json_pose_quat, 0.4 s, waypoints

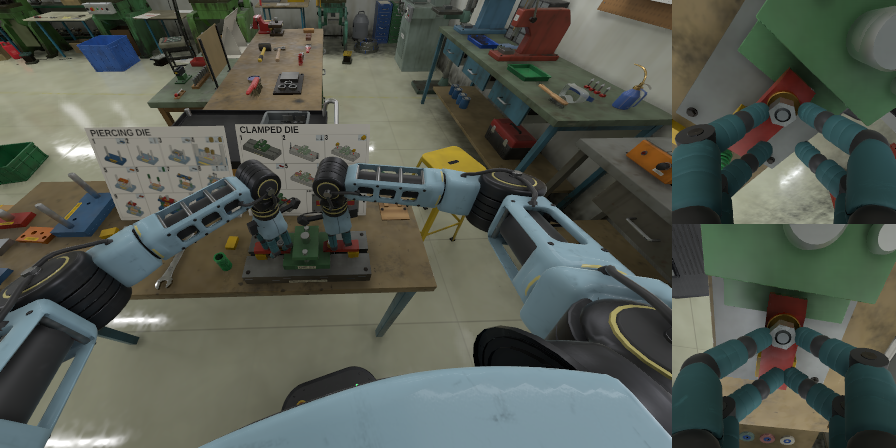R 459 -128 105, -1 -8 -100, 100 -8 0, 14, tips 19 -15 130, 19 15 130, -19 6 128, -19 -6 127. L 488 44 105, -4 7 -100, -89 -45 0, 21, tips 19 19 131, 19 -19 131, -19 -18 131, -19 18 131. Base. Camera 127 -22 623, 59 -18 -79, -28 -96 0
{"right": {"position": [0.459, -0.128, 0.105], "rotation": [0.025, 0.735, 0.677, -0.028], "gripper": 0.014, "thumb": [0.019, -0.015, 0.130], "index": [0.019, 0.015, 0.130], "middle": [-0.019, 0.006, 0.128], "ring": [-0.019, -0.006, 0.127]}, "left": {"position": [0.488, 0.044, 0.105], "rotation": [0.020, -0.850, 0.526, 0.035], "gripper": 0.021, "thumb": [0.019, 0.019, 0.131], "index": [0.019, -0.019, 0.131], "middle": [-0.019, -0.018, 0.131], "ring": [-0.019, 0.018, 0.131]}, "base": [0.000, 0.000, 0.000]}

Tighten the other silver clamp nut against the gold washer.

{"right": {"position": [0.442, -0.117, 0.105], "rotation": [0.010, 0.980, 0.195, -0.042], "gripper": 0.001, "thumb": [0.019, -0.014, 0.130], "index": [0.019, 0.012, 0.129], "middle": [-0.019, 0.005, 0.128], "ring": [-0.019, -0.005, 0.127]}, "left": {"position": [0.481, 0.040, 0.105], "rotation": [0.013, -0.942, 0.333, 0.040], "gripper": 0.000, "thumb": [0.019, 0.008, 0.128], "index": [0.019, -0.002, 0.126], "middle": [-0.019, -0.002, 0.126], "ring": [-0.019, 0.002, 0.126]}}
